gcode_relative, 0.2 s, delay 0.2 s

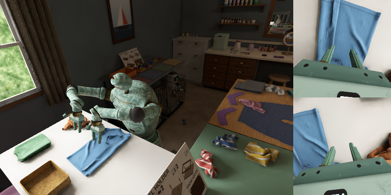R 549 -186 101, 27 0 -96, 0 -100 0, 45. L 547 29 102, 25 0 -97, -1 -100 0, 49. Base. Camera 1043 869 920, -69 -53 -49, -58 81 -6

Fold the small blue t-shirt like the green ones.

T1 G91 G1 X-33.2 Y-5.5 Z-1.7 A-0.1 B3.0 C0.1 S44.9
T2 G91 G1 X39.2 Y-5.2 Z-2.3 A0.0 B-3.0 C0.1 S49.1
